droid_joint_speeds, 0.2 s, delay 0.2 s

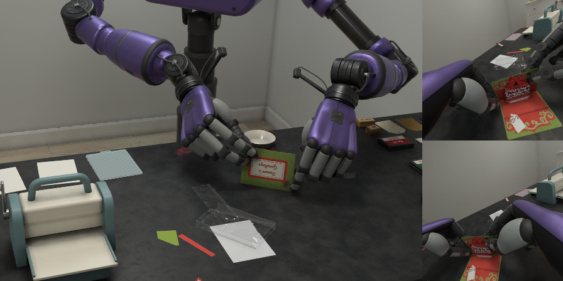R joints 72 -11 -88 63 19 -31 118, 794 486 93, -2 82 -56, 99 7 8, 0, tips 27 70 217, 41 91 219, 11 92 219, -18 75 98, -39 73 89. L joints 12 54 1 106 48 -61 37, 775 627 30, 19 -26 -95, -95 -29 -11, 0, tips 27 -70 217, 30 -91 219, 11 -75 118, -17 -71 106, -37 -70 96. Torso joints 403. Camera 2284 968 875, -84 -33 -43, -39 92 6

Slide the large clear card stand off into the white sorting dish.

[0.00, 0.00, 0.00, 0.00, 0.00, 0.00, 0.00, 1.00, 0.000, 0.000, 0.000, 0.000, 0.000, 0.000, 0.000, 0.000, 0.000, 0.000, 0.000, 0.000, 0.000, 0.000, 0.000, -0.03, 0.03, 0.04, -0.04, 0.06, 0.03, -0.06, 1.00, 0.000, 0.000, 0.000, 0.000, 0.000, 0.000, 0.001, -0.008, -0.009, -0.002, -0.001, -0.005, -0.002, -0.002, -0.007, 0.000]
